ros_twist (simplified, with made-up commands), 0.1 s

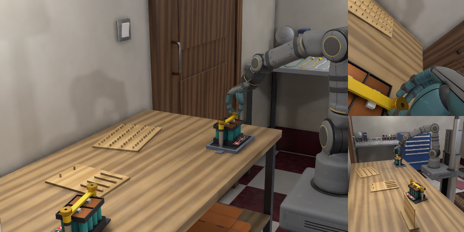R 452 -151 102, 0 0 -100, 95 -32 0, 20, tips 15 23 104, 21 54 106, 5 57 105. Base. Camera -134 1259 573, 49 -82 -30, -86 -51 -3

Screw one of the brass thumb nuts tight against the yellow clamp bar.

twist: {linear: {x: 0.000, y: 0.000, z: 0.000}, angular: {x: 0.00, y: 0.00, z: 0.00}}
gripper: {position: 0.023}
thumb: {thumb_x: -0.002, thumb_y: -0.015, thumb_z: 0.001}
index: {index_x: 0.001, index_y: 0.010, index_z: -0.001}
middle: {middle_x: 0.000, middle_y: 0.000, middle_z: 0.000}
cmd_vel: {linear: {x: 0.000, y: 0.000}, angular: {z: 0.00}}
